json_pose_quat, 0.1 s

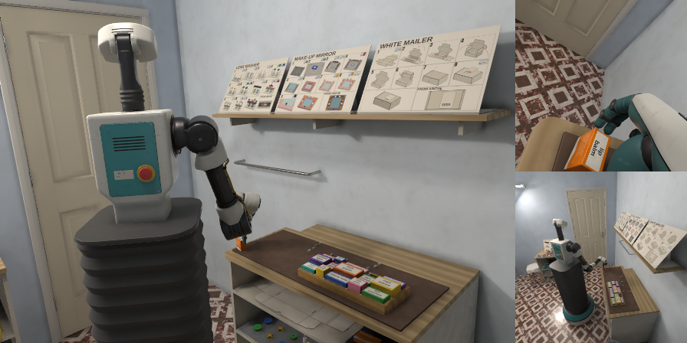R 484 -284 62, 0 0 -100, 92 38 0, 57, tips 15 10 124, 24 83 125, 7 82 126, -10 40 66, -22 39 59. Base. Camera -1075 -266 699, 98 -7 -21, -8 -99 -6
{"arm": {"position": [0.484, -0.284, 0.062], "rotation": [0.001, 0.555, 0.832, 0.002], "gripper": 0.057, "thumb": [0.015, 0.010, 0.124], "index": [0.024, 0.083, 0.125], "middle": [0.007, 0.082, 0.126], "ring": [-0.010, 0.040, 0.066], "little": [-0.022, 0.039, 0.059]}, "base": [0.000, 0.000, 0.000]}

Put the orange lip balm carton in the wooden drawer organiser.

{"arm": {"position": [0.484, -0.284, 0.060], "gripper": 0.050, "thumb": [0.015, 0.015, 0.124], "index": [0.024, 0.078, 0.125], "middle": [0.007, 0.078, 0.126], "ring": [-0.010, 0.040, 0.065]}}
